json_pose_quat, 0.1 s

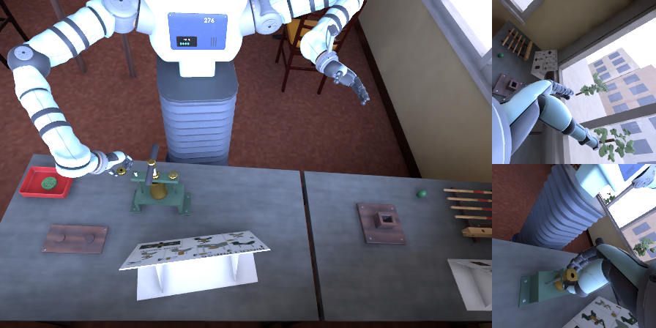R 425 -282 265, 0 1 -100, -61 79 1, 20, tips 10 24 104, 19 55 105, 6 57 105. L 457 361 617, 94 -28 17, -33 -88 35, 81, tips 13 10 103, 18 -89 104, 3 -89 105. Base. Camera 954 -74 1094, -52 21 -83, 18 98 13
{"right": {"position": [0.425, -0.282, 0.265], "rotation": [0.002, -0.322, 0.947, 0.006], "gripper": 0.020, "thumb": [0.010, 0.024, 0.104], "index": [0.019, 0.055, 0.105], "middle": [0.006, 0.057, 0.105]}, "left": {"position": [0.457, 0.361, 0.617], "rotation": [0.246, 0.643, 0.023, 0.724], "gripper": 0.081, "thumb": [0.013, 0.010, 0.103], "index": [0.018, -0.089, 0.104], "middle": [0.003, -0.089, 0.105]}, "base": [0.000, 0.000, 0.000]}

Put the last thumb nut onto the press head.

{"right": {"position": [0.423, -0.263, 0.265], "rotation": [-0.002, -0.508, 0.861, 0.000], "gripper": 0.005, "thumb": [0.012, 0.038, 0.100], "index": [0.019, 0.049, 0.104], "middle": [0.005, 0.047, 0.101]}, "left": {"rotation": [0.247, 0.643, 0.023, 0.725]}}
